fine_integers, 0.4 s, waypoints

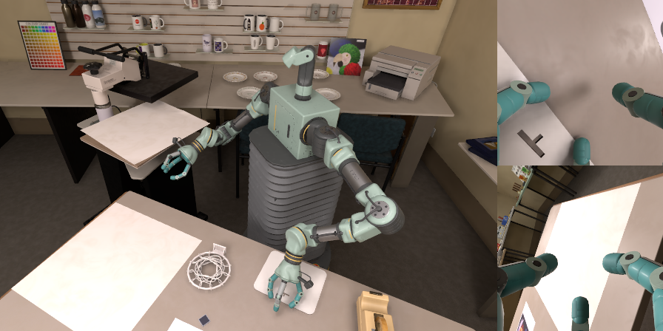R 590 -120 179, 89 25 -39, -37 -11 -92, 50, tips 0 -33 146, 28 16 146, -28 17 147. L 375 532 25, 44 37 -82, 63 52 57, 67, tips 0 42 147, 36 -19 146, -37 -19 146. Base. Camera 722 996 1054, -33 -72 -61, -91 41 2
59004,-12033,17858,-16478,12452,-8318,4952,0,-3264,14643,2821,1643,14629,-2845,1671,14672,37502,53242,2543,11829,25163,7878,6742,0,4248,14706,3647,-1882,14594,-3688,-1926,14605,0,0,0

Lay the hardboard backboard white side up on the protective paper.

59017,-11982,17841,-16423,12617,-8228,4874,0,-3273,14641,2826,1652,14623,-2849,1682,14666,32779,49380,2436,11727,25280,7731,7488,0,4271,14709,3845,-2677,14728,-3888,-2626,14705,-3,-2,1
